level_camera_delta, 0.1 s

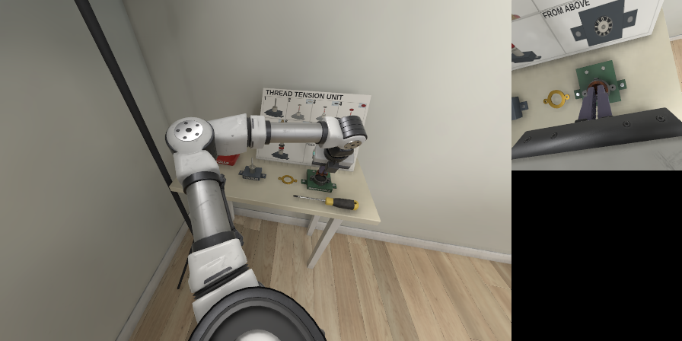R 245 417 464, 9 91 41, 98 0 -21, 5. Base. Head 1 42. Camera 496, 0 67 74, 100 0 0

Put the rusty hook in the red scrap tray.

R497498501500499500495 B500500500
